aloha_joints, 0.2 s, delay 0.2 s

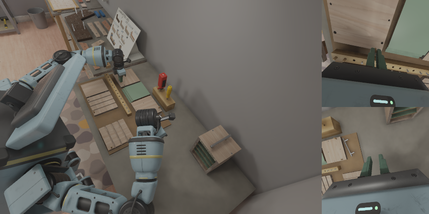R joints 145 59 -84 108 87 -97 57, 547 -324 242, 40 -6 -92, -16 -99 0, 20. L joints 128 27 -94 57 94 -90 22, 673 244 70, 0 0 -100, -16 -99 0, 6. Torso joints 297. Base. Camera 243 -559 944, 46 40 -79, 75 -65 11
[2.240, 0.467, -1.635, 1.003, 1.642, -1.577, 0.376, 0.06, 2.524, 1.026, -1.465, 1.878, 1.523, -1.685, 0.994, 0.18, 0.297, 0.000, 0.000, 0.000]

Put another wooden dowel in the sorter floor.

[2.216, 0.376, -1.629, 0.884, 1.629, -1.562, 0.348, 0.00, 2.524, 1.026, -1.465, 1.878, 1.523, -1.685, 0.993, 0.18, 0.297, 0.000, 0.000, 0.000]
